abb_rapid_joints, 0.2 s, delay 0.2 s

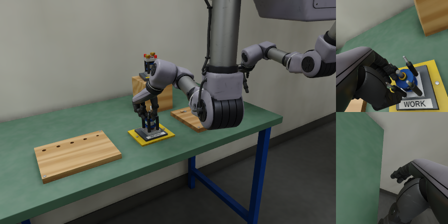R joints 20 0 75 163 55 -172, 612 -204 945, 4 -22 -97, 99 -12 7, 96, tips 15 -12 123, 26 105 124, 5 106 125, -16 106 122, -40 102 103. L joints -11 3 107 -18 -66 43, 405 332 947, 1 -7 -100, -80 -60 3, 24, tips 15 -27 124, 22 -66 125, 5 -67 126, -11 -41 65, -27 -37 59. Torso joints 644. Base. Camera -515 511 1365, 88 -25 -40, -28 -96 -3
T_ROB_R: MoveAbsJ [20.0,0.0,75.0,162.8,55.5,-172.3], vmax, fine, tool0;
T_ROB_R: g_MoveTo 96.0;
T_ROB_R: Set_thumb [15.0,-12.0,123.1];
T_ROB_R: Set_index [25.9,105.4,124.4];
T_ROB_R: Set_middle [5.0,106.3,125.3];
T_ROB_R: Set_ring [-16.1,106.2,121.7];
T_ROB_R: Set_little [-39.7,102.0,103.2];
T_ROB_L: MoveAbsJ [-11.4,2.5,106.9,-17.6,-66.1,42.6], vmax, fine, tool0;
T_ROB_L: g_MoveTo 24.1;
T_ROB_L: Set_thumb [15.3,-27.5,124.2];
T_ROB_L: Set_index [22.2,-66.3,125.4];
T_ROB_L: Set_middle [5.0,-66.7,125.6];
T_ROB_L: Set_ring [-11.4,-40.7,65.3];
T_ROB_L: Set_little [-27.0,-37.3,58.8];
Set_torso [644.1];
Set_base [0.0,0.0,0.0];

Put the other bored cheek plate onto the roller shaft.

T_ROB_L: MoveAbsJ [-9.9,3.4,118.0,-15.6,-78.4,39.1], vmax, fine, tool0;
T_ROB_L: g_MoveTo 24.7;
T_ROB_L: Set_thumb [15.2,-26.6,124.8];
T_ROB_L: Set_index [21.7,-66.3,125.4];
T_ROB_L: Set_middle [5.0,-67.0,124.7];
T_ROB_L: Set_ring [-11.5,-40.3,66.0];
T_ROB_L: Set_little [-27.3,-37.3,59.0];
Set_base [0.0,-0.1,0.0];
